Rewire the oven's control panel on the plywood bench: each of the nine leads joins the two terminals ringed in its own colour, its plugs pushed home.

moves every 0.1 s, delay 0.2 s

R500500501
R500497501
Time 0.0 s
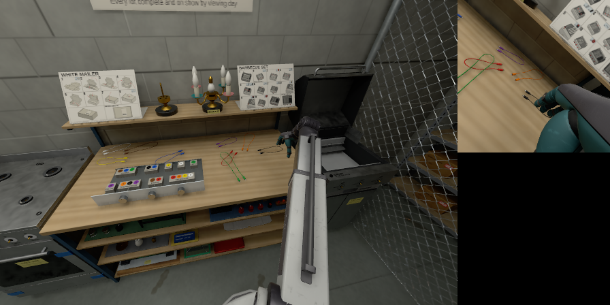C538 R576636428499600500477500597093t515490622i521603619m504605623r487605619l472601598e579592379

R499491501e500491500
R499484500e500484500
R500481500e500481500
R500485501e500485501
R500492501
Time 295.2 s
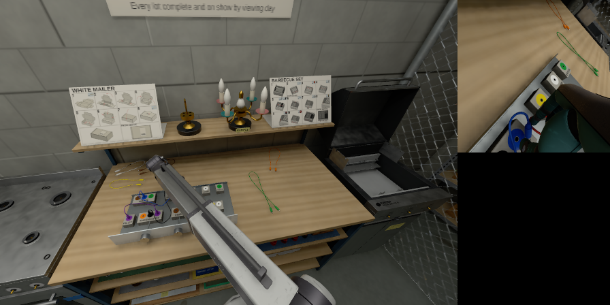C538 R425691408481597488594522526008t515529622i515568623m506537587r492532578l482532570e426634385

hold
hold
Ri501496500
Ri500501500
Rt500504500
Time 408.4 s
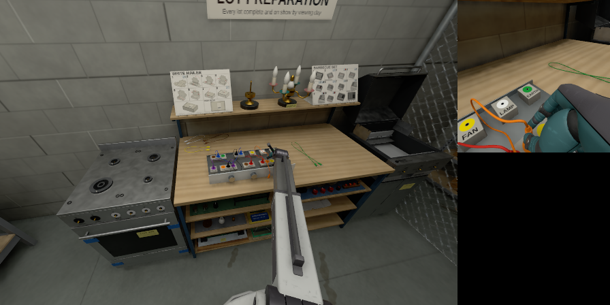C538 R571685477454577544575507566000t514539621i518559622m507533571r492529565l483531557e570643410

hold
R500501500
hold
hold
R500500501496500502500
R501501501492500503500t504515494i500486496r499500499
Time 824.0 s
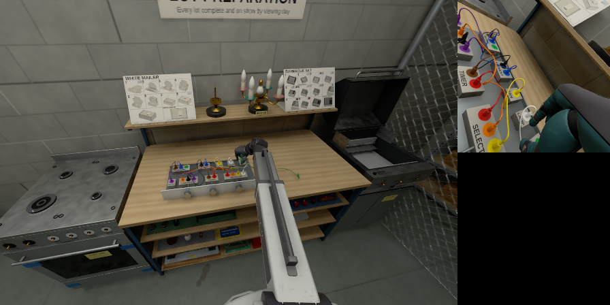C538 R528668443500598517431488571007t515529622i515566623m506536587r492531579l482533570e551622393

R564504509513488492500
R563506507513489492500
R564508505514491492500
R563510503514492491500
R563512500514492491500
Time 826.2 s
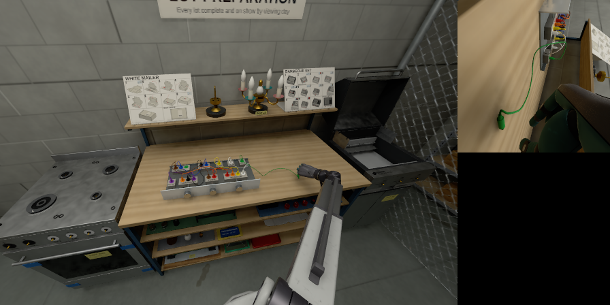C538 R625692441521556580404496528007t515529622i515566623m506536587r492531579l482533570e627656376

R499500501
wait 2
R499509502
R499519503
R499523504
R498522503
R498517502
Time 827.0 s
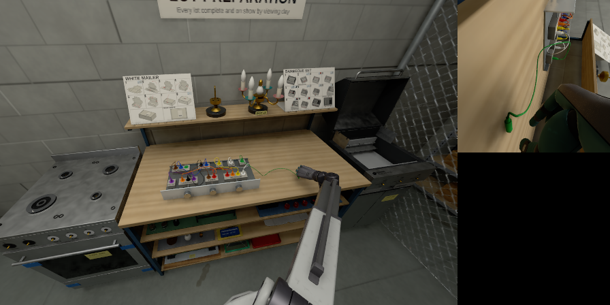C538 R625697442521556580404496528007t515529622i515566623m506536587r492531579l482533570e627660377

R499512501
R499508501
R499506501
R499506500
R500505500
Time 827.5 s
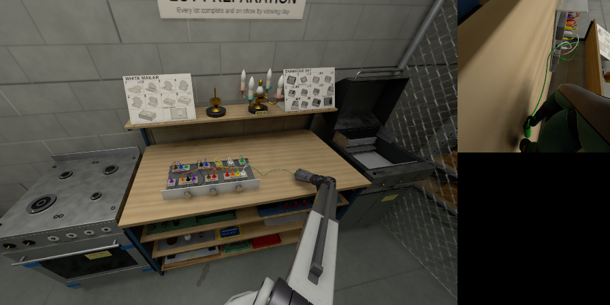C538 R625705442521556580404496528007t515529622i515566623m506536587r492531579l482533570e627667378

R500504501
hold
Rt503499500
Ri500499500
Rt503502500i500501500
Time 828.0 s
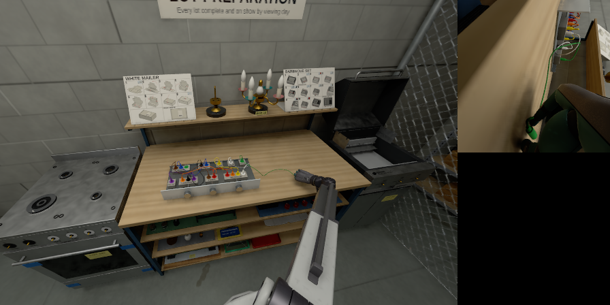C538 R625706442521556580404495528007t513529622i515566623m506536587r492531579l482533570e627668378

Rt502505500i500497500
Ri500496499
Rt502505500i501495499
Rt503505500
Rt502505500i500499500
R500502501500500499500t502505500
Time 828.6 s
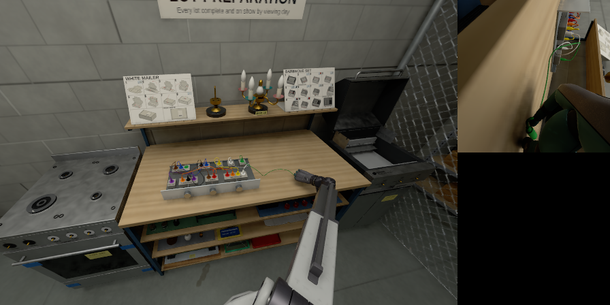C538 R625706442521556580404495528003t513533622i515566622m506536587r492531579l482533570e627668378

Rt502505500
Rt502505500i500497500
R500503501500500500500t502505500
Rt502506499i501496499
Rt502506499i501495499
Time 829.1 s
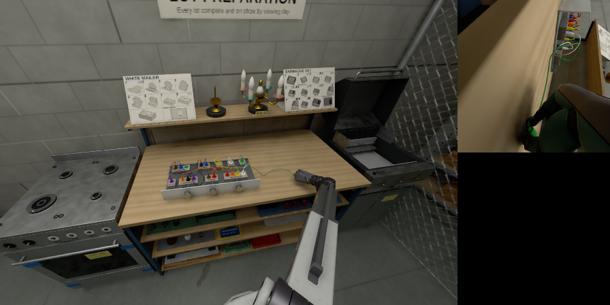C538 R625706442521555581404496528000t513538623i515566623m506537587r492531579l482533570e627668378

Rt502507499
Ri500499500
R500502501t502507499
Rt502508499
Ri500497500
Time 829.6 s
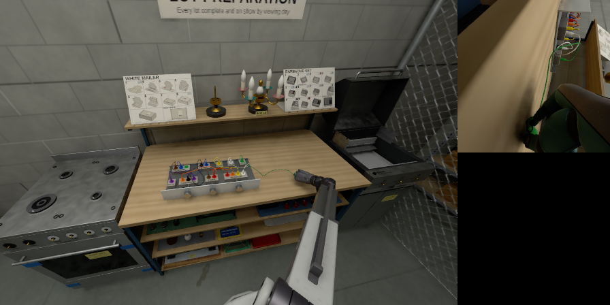C538 R625706442521555581404495528000t513539623i515566623m506538587r492531579l482533570e627669378

Rt502503499
Rt502503498
Ri501495499
Ri501495499
Rt502503499
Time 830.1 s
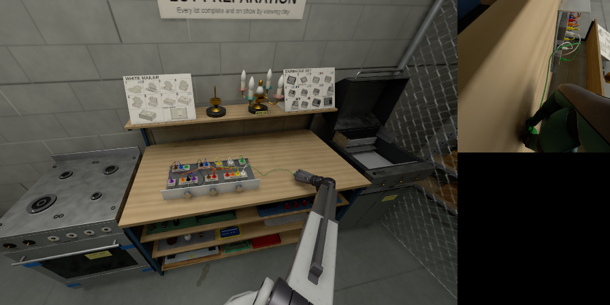C538 R625706442521555581404496528000t513539623i515566623m506538587r492531579l482533570e627668378

Ri500498500
Rt502503499i500499500
hold
Rt502502499i500496500
Ri501495499
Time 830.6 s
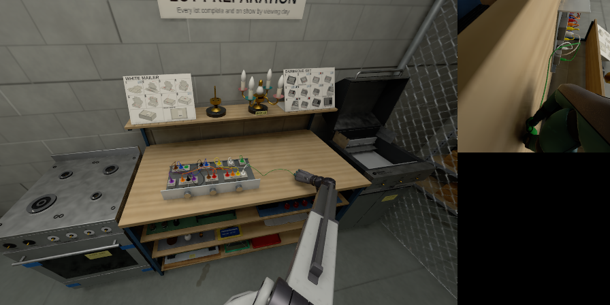C538 R625706442521555581404495528000t513539623i515566623m506537587r492531579l482533570e627668378

hold
Rt502501499
Ri500499500
hold
Rt502500500
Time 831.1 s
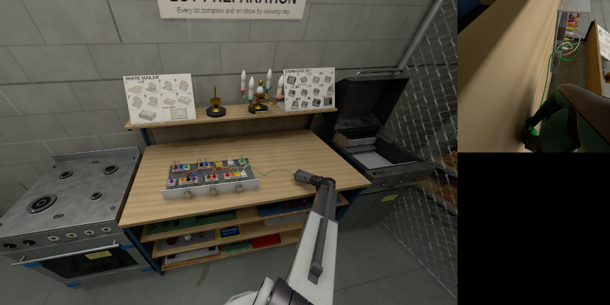C538 R624706442521555581404495528000t513538622i515565622m506537587r492531579l482533570e627668378

Ri501496500
Ri501495499
hold
hold
Ri500499500
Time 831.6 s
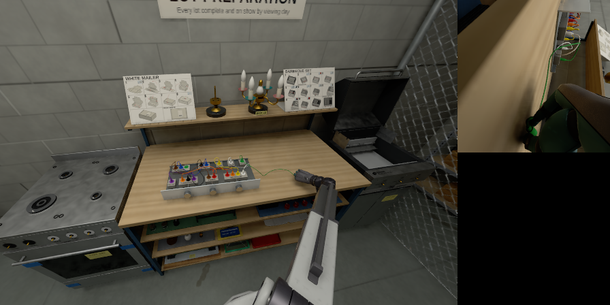C538 R624706442521555581404495528000t513538622i515565623m506537587r492531579l482533570e627668378

hold
hold
Ri501497500
Ri501495499
hold
hold
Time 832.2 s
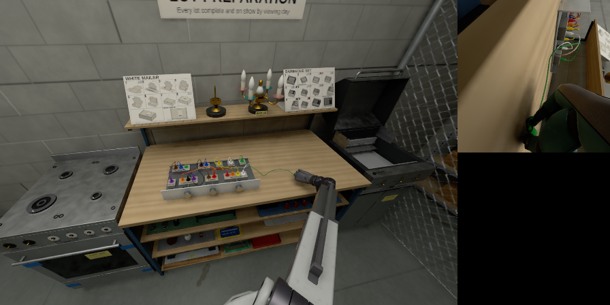C538 R624706442521555581404495528000t513538622i515566623m506537587r492531579l482533570e627668378

Ri500499500
hold
hold
Ri501497500
Ri501495499
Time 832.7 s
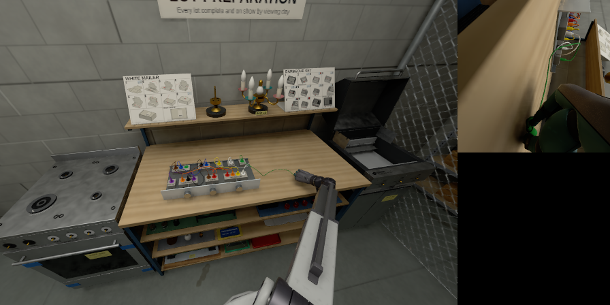C538 R625706442521555581404495528000t513538622i515566623m506537587r492531579l482533570e627668378

hold
hold
Ri500499500
R500501501
R500499501
R500497501i500497500
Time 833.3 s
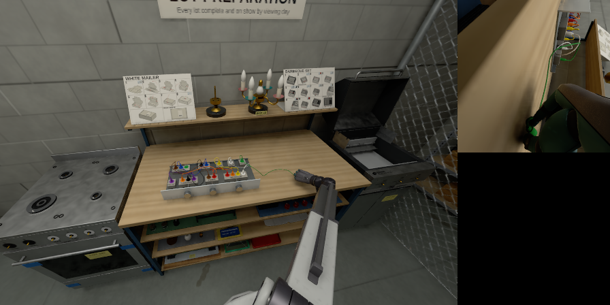C538 R624706442521555581404495528000t513538622i515565623m506537587r492531579l482533570e627668378

R500495501i501495500
R500492501i501495499
R500491500i501495499
R499494500i500496499
Ri499503501
